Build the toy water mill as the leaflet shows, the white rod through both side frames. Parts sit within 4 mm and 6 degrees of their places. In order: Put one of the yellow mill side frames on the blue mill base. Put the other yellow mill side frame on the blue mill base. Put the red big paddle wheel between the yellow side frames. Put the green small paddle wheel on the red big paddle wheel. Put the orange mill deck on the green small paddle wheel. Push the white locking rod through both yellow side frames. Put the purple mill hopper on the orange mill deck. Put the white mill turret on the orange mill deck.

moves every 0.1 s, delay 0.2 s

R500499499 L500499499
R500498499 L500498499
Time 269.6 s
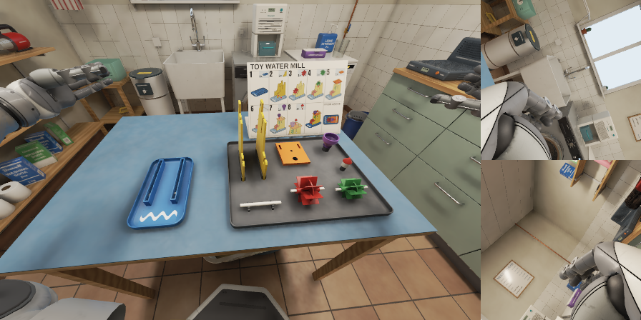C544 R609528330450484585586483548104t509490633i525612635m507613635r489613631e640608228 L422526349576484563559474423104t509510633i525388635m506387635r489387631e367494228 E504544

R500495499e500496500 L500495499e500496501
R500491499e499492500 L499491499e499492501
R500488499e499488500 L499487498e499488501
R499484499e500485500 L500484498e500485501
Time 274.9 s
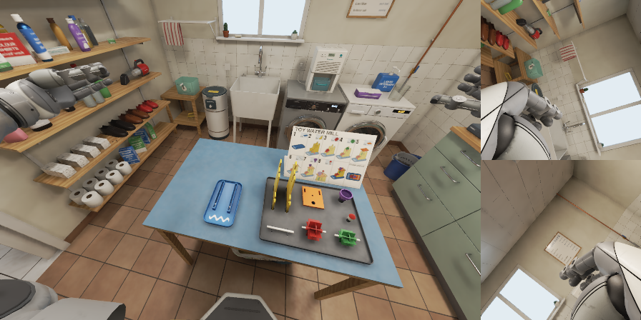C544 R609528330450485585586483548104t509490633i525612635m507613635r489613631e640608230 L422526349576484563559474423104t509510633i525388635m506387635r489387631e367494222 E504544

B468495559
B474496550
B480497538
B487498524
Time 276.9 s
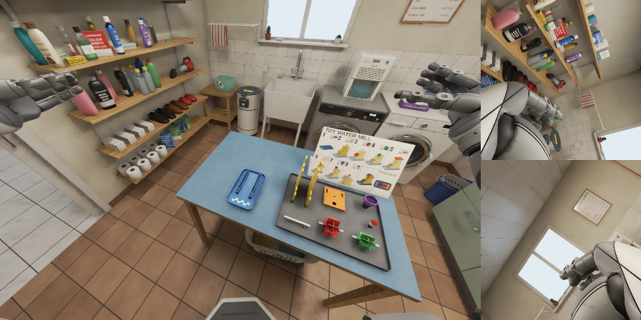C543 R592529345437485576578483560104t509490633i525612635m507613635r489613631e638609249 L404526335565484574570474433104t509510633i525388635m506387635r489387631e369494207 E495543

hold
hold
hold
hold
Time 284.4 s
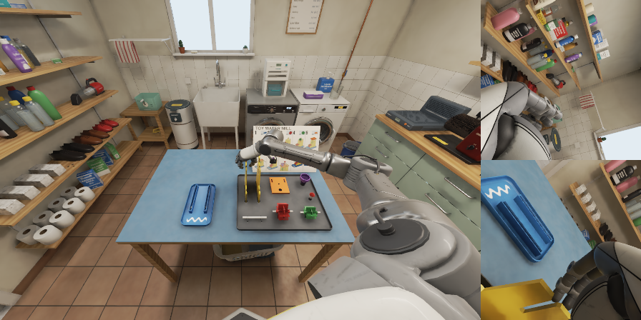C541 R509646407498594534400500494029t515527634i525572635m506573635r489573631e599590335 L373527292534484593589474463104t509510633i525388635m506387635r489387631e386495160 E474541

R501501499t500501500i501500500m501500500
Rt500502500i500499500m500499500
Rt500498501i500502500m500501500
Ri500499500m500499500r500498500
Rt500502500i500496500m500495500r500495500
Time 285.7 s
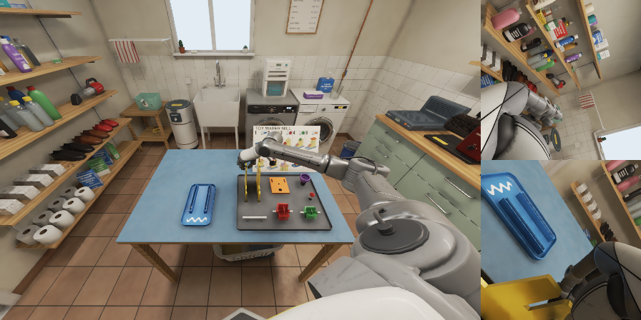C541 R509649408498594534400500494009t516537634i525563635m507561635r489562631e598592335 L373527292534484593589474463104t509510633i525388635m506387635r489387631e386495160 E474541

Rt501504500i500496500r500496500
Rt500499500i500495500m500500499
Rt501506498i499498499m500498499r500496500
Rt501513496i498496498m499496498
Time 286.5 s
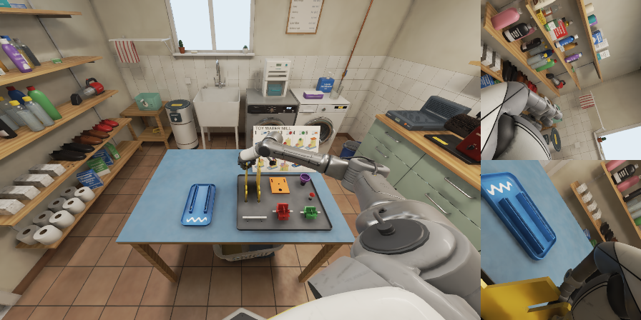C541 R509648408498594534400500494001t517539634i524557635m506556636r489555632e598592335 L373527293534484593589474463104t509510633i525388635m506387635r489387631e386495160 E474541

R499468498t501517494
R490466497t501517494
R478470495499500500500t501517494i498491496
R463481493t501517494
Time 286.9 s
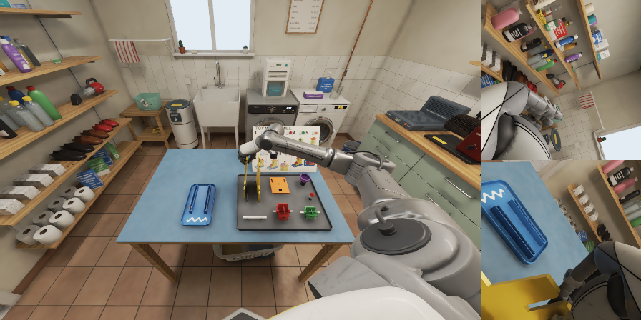C541 R509637407498594534400500494001t517539634i525558635m506556635r489553632e600587336 L373527292534484593589474463104t509510633i525388635m506387635r489387631e386495160 E474541

R453492491498500500500t501517494
R448497489t501517494
R448497489499500500500t501517494
R448498488499500501500t501517494
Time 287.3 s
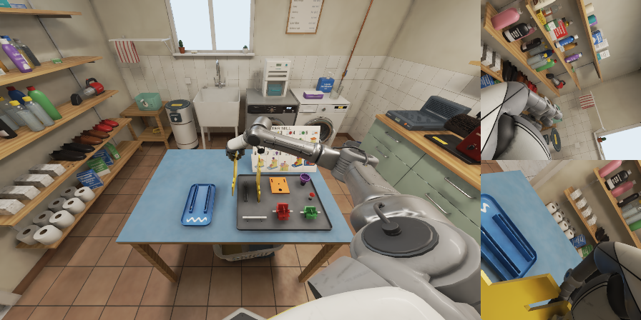C541 R492631405498595532400500494001t517539634i524558635m506555635r489553632e591587341 L373527293534484593589474463104t509510633i525388635m506387635r489387631e386495160 E474541

R449498489499500501500t501517494
R449498489499500500500t501517494
R448498489499500500500t501517494
R448499489499500500500t501517494
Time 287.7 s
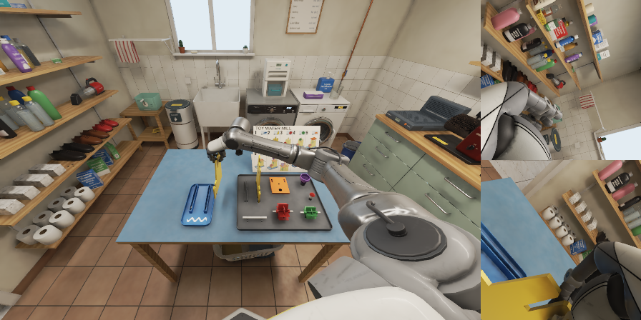C541 R470631400498595530400500494001t517539634i524558635m506555635r489553632e574591346 L373527292534484593589474463104t509510633i525388635m506387635r489387631e386495160 E474541

R449498489499500501500t500517494
R452499490499500501500t500517494
R458502491t500517494
R474510493t500517494
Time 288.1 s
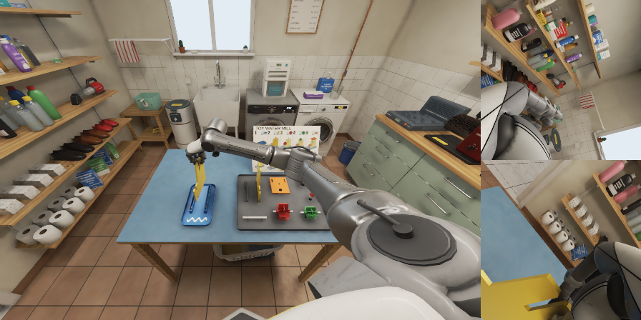C541 R448631396498596528400500494001t517539634i524558635m506555635r489553632e555592349 L373527292534484593589474463104t509510633i525388635m506387635r489387631e387495160 E474541

R490514497500500501500t500517494
R500511499t500517494
Rt500517494
Rt500517494
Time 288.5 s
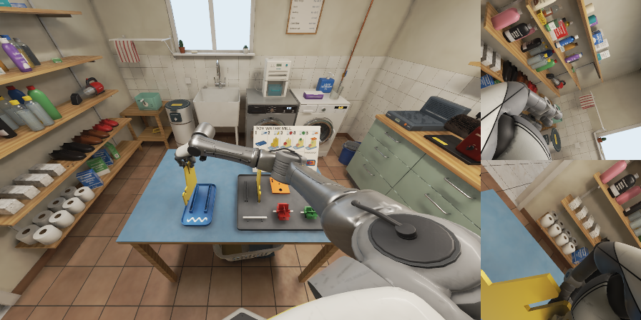C541 R438635394498596527400500494001t517539634i524558635m506555635r489553632e543593348 L373527292534484593589474463104t509510633i525388635m506387635r489387631e387495160 E474541

Rt500517494
Rt500517494
R501500500500498500500t500517494i499492497
R501501500499496499500t500517494
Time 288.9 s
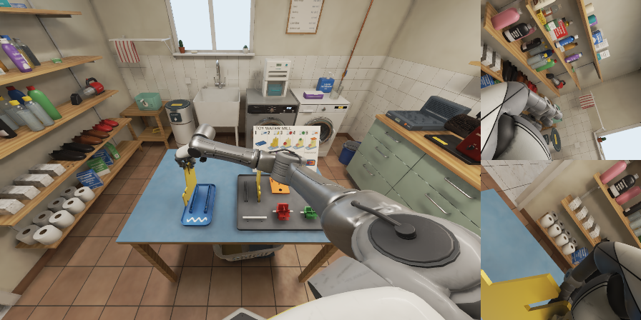C541 R438636394498596527400499494001t517539634i524558635m506555635r489553632e543594347 L373527292534484593589474463104t509510633i525388635m506387635r489387631e386495160 E474541

R501502500499496499500t499517494
R501502499499496499500t499517494
R501502499499495499500t499517494
R500502499499495499500t499517494
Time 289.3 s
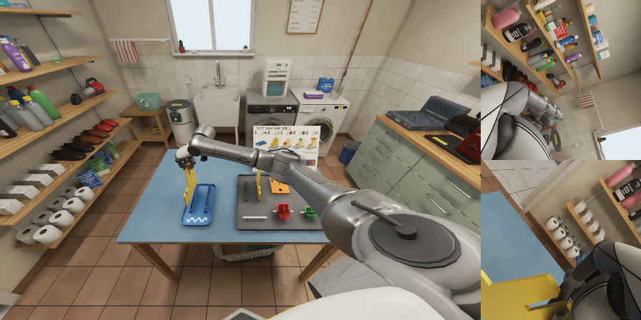C541 R438637394498596526401501489001t517539634i525558635m506555635r489553632e542593348 L373527292534484593589474463104t509510633i525388635m506387635r489387631e387495160 E474541

R500506500t499517494
R501511500500498500500t499517494
R502513499t499517494
R502510499t499517494
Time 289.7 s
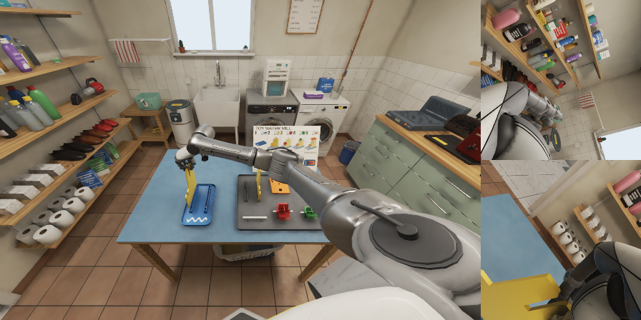C541 R437640394498597525401502484001t517539634i525558635m506555635r489553632e540592348 L373527292534484593589474463104t509510633i525388635m506387635r489387631e387495160 E474541

R502505499t499517494
Rt499517494
Rt499517494
Rt499517494
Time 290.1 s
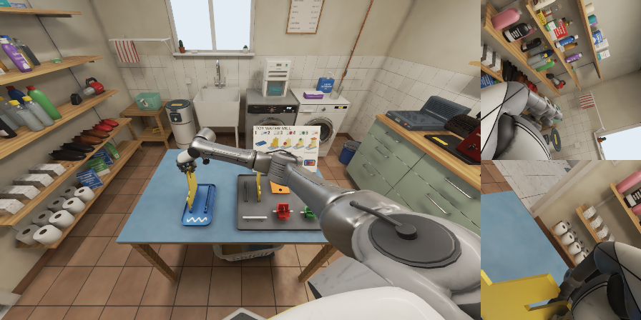C541 R437643394497597525401502483001t517539634i525558635m506555635r489553632e540594347 L373527292534484593589474463104t509510633i525388635m506387635r489387631e387495160 E474541

Rt499517494
Rt499517494
Rt499517494
R502498500t498517494
Rt498517494
Rt498517494
R502499499t498517494
Rt498517494
R502499501t498517494
R502500504t498517494
R501501503t498517494
R501502499501500500500t498517494
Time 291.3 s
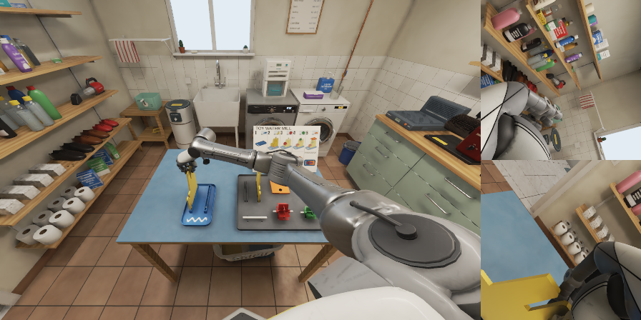C541 R438643395497597525401502483001t517539634i525558635m506555635r489553632e540594347 L373527292534484593589474463104t509510633i525388635m506387635r489387631e387495160 E474541

R501502496503500500500t498517494
R502502494504500500500t498517494
R502502494503500500500t498517494
R502505495503500500500t498517494
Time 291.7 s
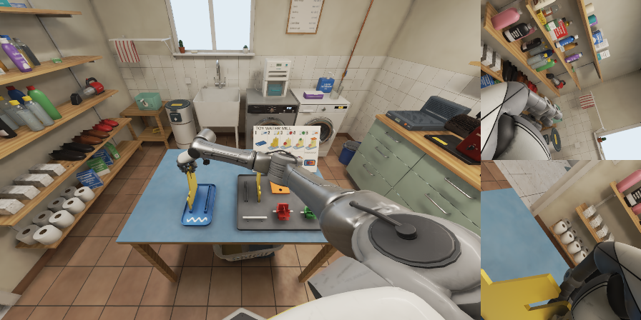C541 R437645395498596527401502483001t517539634i525558635m506555635r489553632e540595347 L373527292534484593589474463104t509510633i525388635m506387635r489387631e387495160 E474541

R501507496t498517494
R501508496t498517494
R501506497t497517494
R502502498501500500500t497517494
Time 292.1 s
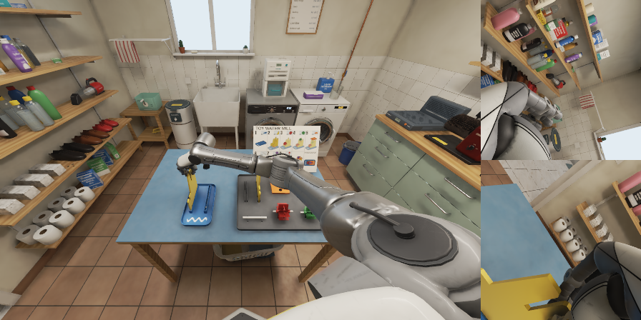C541 R437647393498595531401503483001t517539634i525558635m506555635r489553632e541597346 L373527292534484593589474463104t509510633i525388635m506387635r489387631e387495160 E474541

Rt497517494
Rt497517494
Rt497517494
R501499500t498508497i499496498m500498499r500499499
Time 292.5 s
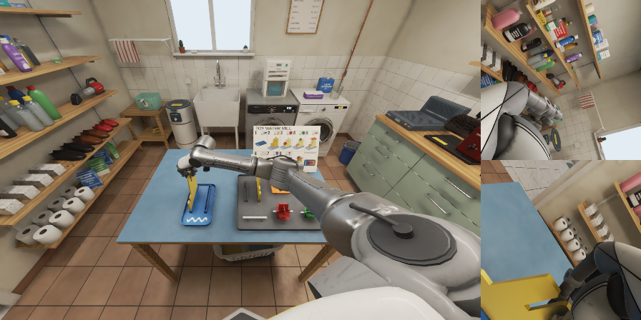C541 R437649393498595532401503483001t517539634i525558635m506555635r489552632e542598345 L373527292534484593589474463104t509510633i525388635m506387635r489387631e387495160 E474541

Rt500500501i500499500m500499500r500500501
Rt500499500i500501500m500501500r500501500
hold
Rt500500499i500501500m500501500r500502499
Rt500499500i500501500m500502500r500502500
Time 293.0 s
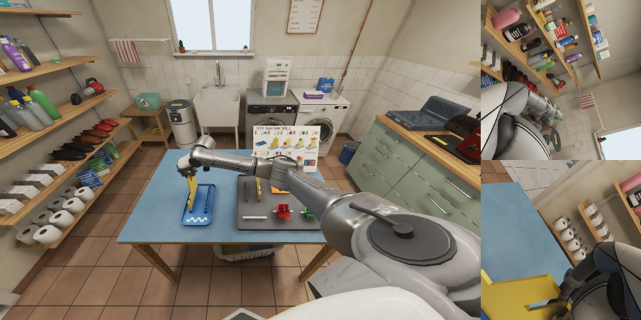C541 R437649393498595532401503483004t516537635i525559636m507556635r489553632e541598345 L373527292534484593589474463104t509510633i525388635m506387635r489387631e387495160 E474541

Rt499496500i500506500m500505500r500505500
Rt499492500i500509500m500512500r500508499
Rt499492500i500510500m500513500r500512500
Rt499495500r500509500
Rt500499500r500510501
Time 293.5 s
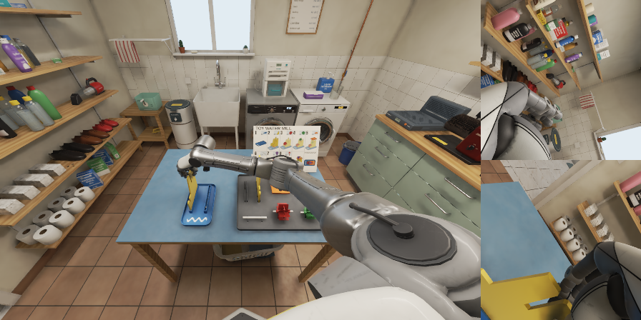C541 R437649393498595531401503483011t516535634i525563635m507560635r489557631e541598345 L373527292534484593589474463104t509510633i525388635m506387635r489387631e387495160 E474541

Rr500506500
Rt500501500
hold
hold
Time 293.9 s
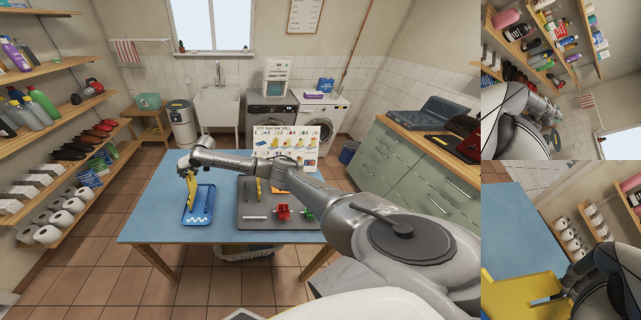C541 R437649393498595531401503483026t515529634i525571636m507572635r489571631e541598345 L373527292534484593589474463104t509510633i525388635m506387635r489387631e387495160 E474541

R502491499
R502481498
R502472498
R502467497
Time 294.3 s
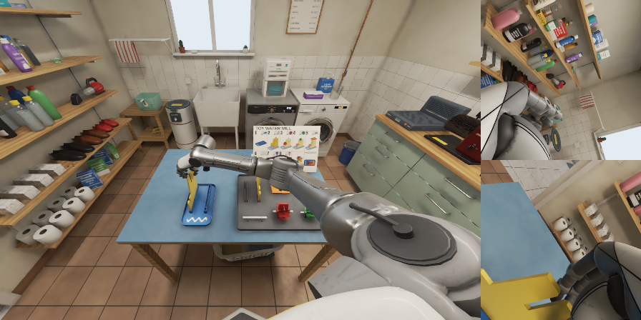C541 R438648393498595531401503483026t515530634i525571636m507572635r489572631e542598345 L373527292534484593589474463104t509510633i525388635m506387635r489387631e387495160 E474541

R502464498e502480510
R505465498e504481509
R517470500
R532477502500501500500
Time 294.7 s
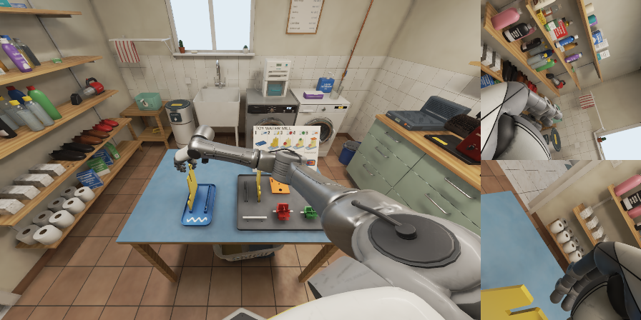C541 R438635392498595532401503483026t515530634i525571636m507572635r489572631e544592348 L373527292534484593589474463104t509510633i525388635m506387635r489387631e387495160 E474541

R545487505
R552496506500502501500
R555500506500502501500
R555501506500502500500
